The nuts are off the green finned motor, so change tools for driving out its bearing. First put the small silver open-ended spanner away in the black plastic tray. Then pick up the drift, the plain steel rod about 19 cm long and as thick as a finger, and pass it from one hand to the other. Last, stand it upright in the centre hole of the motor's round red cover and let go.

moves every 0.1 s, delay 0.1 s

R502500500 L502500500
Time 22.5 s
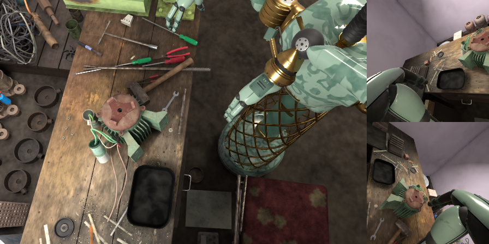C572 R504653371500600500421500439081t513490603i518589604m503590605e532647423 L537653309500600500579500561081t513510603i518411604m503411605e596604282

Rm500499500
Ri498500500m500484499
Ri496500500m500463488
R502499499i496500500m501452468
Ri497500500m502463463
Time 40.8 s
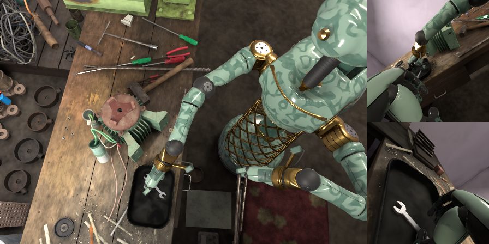C572 R474749271487598486433481428016t514519591i515559592m506537562e519701345 L553717279494597522600506502016t514481590i514440592m505463562e629687249

R506469508497499496500 L500500502
R507463510495500493500 L498500505
R508459511493500491500 L496502508
R508457513492499488500 L493504513500501500500
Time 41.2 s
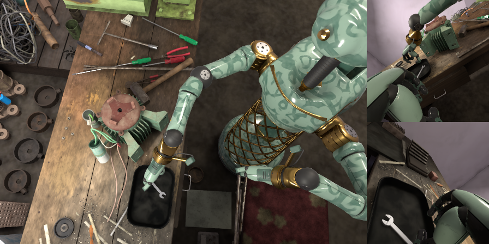C572 R477734274495598480432482429017t514519591i515560592m506537562e516695350 L552718280494597522600506502016t514481590i514440592m505463562e628687249

R508457514491499486500 L489505518500502500500
R508458515490499486500 L483507525500502501500
R508460516490499485500 L480509529501502501500
R507464518490499485500 L478510533501502501500
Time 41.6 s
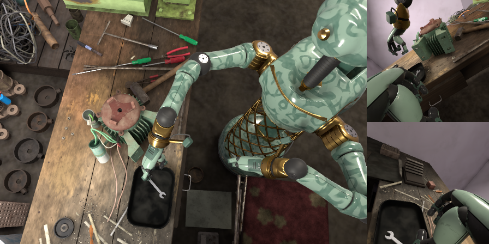C572 R480715279515593467429486430017t514519591i515560592m506537562e514688359 L546720289494597522600506500016t514481590i514440592m505463562e621684250

R506469520490499485500e495502513 L477510534501502501500
R505475522490499485500 L477510535501503501500
R504480523490499485500 L477510535501503501500
R503482523490499485500 L477510534501502501500
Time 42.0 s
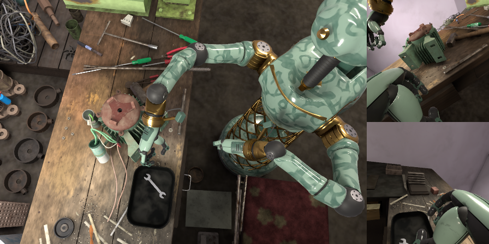C572 R483701287536581453428492431017t514519591i515560592m506537562e512687367 L535725304495597523600506496016t514481590i514440592m505463562e605680255

R503484524490499485500 L477510534501502501500
R504485523490499486500 L477510534501503502500e465508520
R504485523491499486500 L477510533501503502500
R504485523491498485500 L477510532501502501500
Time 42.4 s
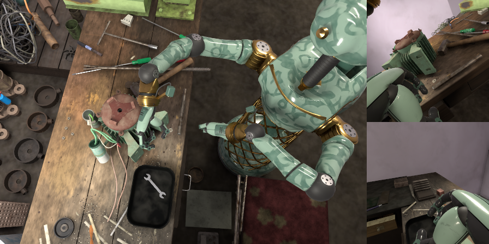C572 R484693297552563443428497431017t514519591i515560592m506537562e511690376 L525729319495597524599507492016t514481590i514440592m505463562e589680264

R504485522490498485500 L477510532501502501500
R504485522490499485500 L478511531502502502500
R504485523490499485500 L478512527501502502500
R504485523490499485500 L478513522
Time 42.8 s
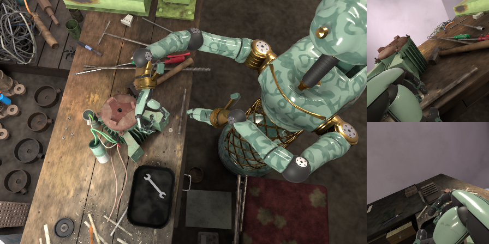C572 R485686307565540436429503430017t514519591i515560592m506537562e510692384 L514734333495596526599508488016t514481590i514440592m505463562e577684276

R504485522491499486500 L478514517501501501500
R505486520491499487500 L480515512
R505487519491499487500 L481515507
R504489516492499489500 L484513504
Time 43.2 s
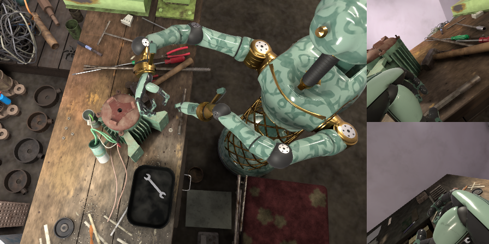C572 R486679317572515432431508428017t514519591i515560592m506537562e511696391 L504741341496596527599508487016t514481590i514440592m505463562e570691286

R504491512494499491500 L488510502
R504494508496499494500 L493507501
R503496505498500497500 L497504501
R503498502499500499500
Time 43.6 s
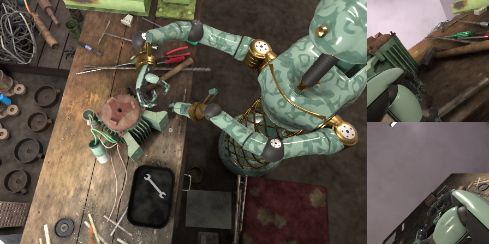C572 R486675322574501432433510427017t514519591i515560592m506537562e512698395 L499745342495596527599508487016t514481590i514440592m505463562e567697291

hold
L502500499
hold
hold
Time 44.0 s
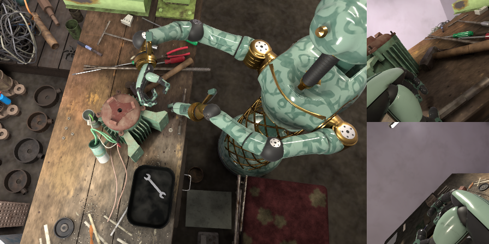C572 R486674322574500432433510427017t514519591i515560592m506537562e512698396 L498745342495596527599509487016t514481590i514440592m505463562e567697292

L503500500
R503500500
R505500500
hold
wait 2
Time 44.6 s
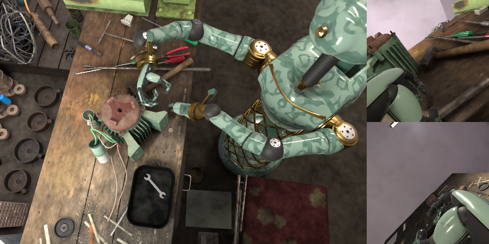C572 R487674322574500433433510427017t514519591i515560592m506537562e512698396 L498745342495596527599509487016t514481590i514440592m505463562e567697292

L503504499
L504509499
L504514499500500499500
L504518498
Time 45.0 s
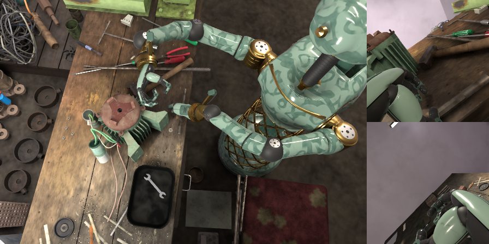C572 R487674322574500433433510427017t514519591i515560592m506537562e512698396 L498747342495596527599509487016t514481590i514440592m505463562e567698292

L504517499
L503514499
L503510500
L503506500
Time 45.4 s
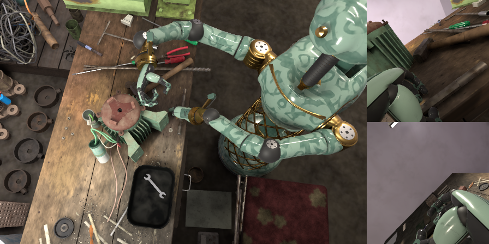C572 R487674322574500433433510427017t514519591i515560592m506537562e512698396 L499755341496596527599508487016t514481590i514440592m505463562e566702292

hold
hold
L502503500t500501501m501500500
Lt501497501i501504500
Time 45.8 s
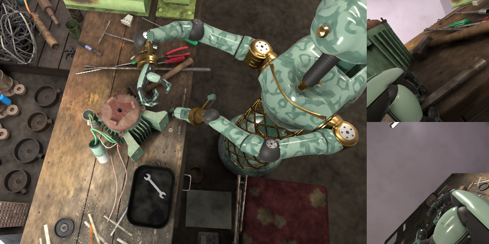C572 R487674322574500432433510427017t514519591i515560592m506537562e512698396 L499755341496596527599508487016t514480590i514440592m505463562e566703292

Lt501496501i501505500
Li501505500
Li500505500
L502503500t500498500i500505500
